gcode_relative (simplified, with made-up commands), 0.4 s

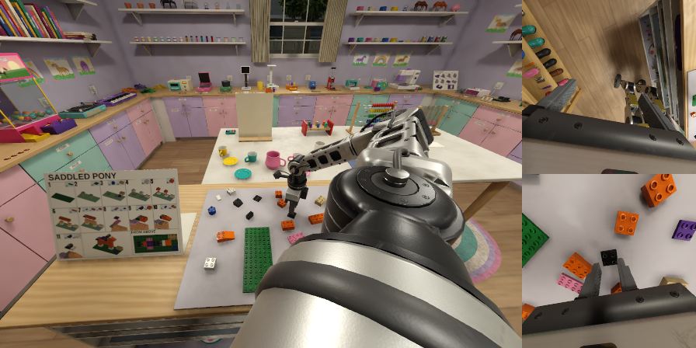R 239 -568 55, 0 0 -100, 14 -99 0, 29. L 351 395 407, 0 0 -100, 0 -100 0, 110. Base. Head -58 36. Camera 86 -75 590, 43 -69 -59, -85 -53 0

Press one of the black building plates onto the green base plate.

T1 G91 G1 X-1.8 Y-5.8 Z-3.9 A0.2 B0.1 C-1.4 S29.3
